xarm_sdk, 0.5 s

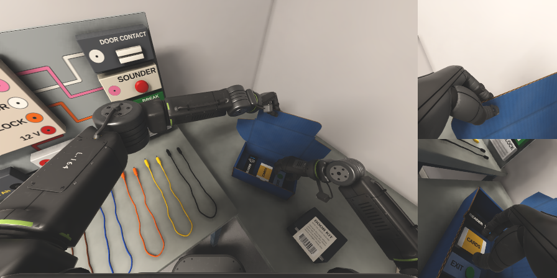R 413 -280 114, 15 0 -99, 59 80 9, 29, tips 13 19 104, 17 60 105, 3 60 105, -10 61 102, -23 62 92. L 569 -241 289, -3 -62 -78, -81 47 -35, 0, tips 14 -31 104, 19 -43 106, 4 -41 104, -10 -39 102, -24 -40 92. Base. Head 0 50. Camera 129 -2 666, 64 0 -77, 0 -100 0
right.set_servo_cartesian([412.9, -280.3, 114.4, 174.6, 7.1, 142.9])
right.set_gripper_position(301)
right.move_thumb(13.0, 18.9, 104.1)
right.move_index(17.5, 59.9, 105.1)
right.move_middle(3.0, 60.0, 105.2)
right.move_ring(-10.3, 60.8, 102.0)
right.move_little(-23.0, 62.4, 91.9)
left.set_servo_cartesian([568.7, -241.3, 288.6, -156.1, -31.3, -133.3])
left.set_gripper_position(0)
left.move_thumb(14.2, -30.9, 104.2)
left.move_index(18.5, -42.7, 105.6)
left.move_middle(4.0, -41.3, 103.6)
left.move_ring(-10.2, -38.9, 101.9)
left.move_little(-23.6, -39.8, 92.1)
base.move(0.0, 0.0, 0.0)
head.move(0.0, 50.0)

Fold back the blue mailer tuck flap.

right.set_servo_cartesian([413.6, -280.3, 114.3, 174.6, 7.0, 142.9])
right.set_gripper_position(304)
right.move_thumb(13.1, 18.6, 104.1)
right.move_middle(3.0, 59.6, 105.2)
right.move_little(-23.0, 62.2, 91.9)
left.set_servo_cartesian([554.3, -235.2, 272.1, -130.6, -22.2, -145.5])
left.move_thumb(13.8, -47.4, 97.8)
left.move_index(17.1, -34.6, 102.2)
left.move_middle(4.1, -39.9, 102.8)
left.move_ring(-10.6, -37.7, 101.7)
left.move_little(-23.5, -39.8, 92.1)
